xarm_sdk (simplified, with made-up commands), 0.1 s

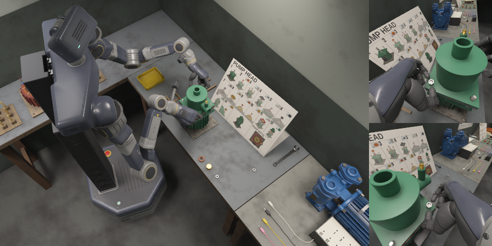R 451 -119 178, 38 34 -86, 66 -75 -1, 13, tips 17 27 106, 17 67 108, 6 44 74, -10 40 66, -21 39 59. L 518 8 181, -28 -43 -86, -83 56 -1, 14, tips 18 -27 106, 17 -68 107, 6 -44 74, -10 -41 66, -22 -39 60. Base. Camera 186 -902 1466, 14 50 -86, 95 -31 -3
right.set_servo_cartesian([451.2, -119.0, 178.5, -179.6, -30.7, 41.1])
right.set_gripper_position(118)
right.move_thumb(17.3, 26.8, 106.2)
right.move_index(17.3, 66.7, 107.7)
right.move_middle(6.1, 43.5, 74.1)
right.move_ring(-10.0, 40.5, 66.4)
right.move_little(-21.4, 39.2, 59.2)
left.set_servo_cartesian([517.5, 7.9, 180.5, -179.6, -31.1, -124.1])
left.set_gripper_position(122)
left.move_thumb(17.7, -27.1, 106.4)
left.move_index(17.3, -67.8, 107.2)
left.move_middle(6.0, -43.9, 73.9)
left.move_ring(-9.6, -40.8, 65.6)
left.move_little(-21.6, -38.8, 59.6)
base.move(0.0, 0.0, 0.0)

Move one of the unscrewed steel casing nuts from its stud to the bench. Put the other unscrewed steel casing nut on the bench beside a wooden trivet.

right.set_servo_cartesian([454.2, -115.4, 181.5, -179.8, -26.2, 38.9])
right.set_gripper_position(120)
right.move_thumb(17.3, 26.9, 106.3)
right.move_index(17.1, 66.7, 107.6)
right.move_middle(6.0, 43.5, 74.0)
right.move_ring(-10.0, 40.5, 65.8)
right.move_little(-20.9, 39.3, 58.6)
left.set_servo_cartesian([515.6, 4.7, 182.8, -180.0, -26.4, -128.0])
left.set_gripper_position(119)
left.move_thumb(17.7, -27.2, 107.2)
left.move_index(17.3, -66.9, 107.2)
left.move_middle(6.0, -44.0, 74.0)
left.move_ring(-9.6, -40.7, 65.2)
left.move_little(-21.5, -38.8, 59.7)
base.move(-0.2, 0.2, 0.0)
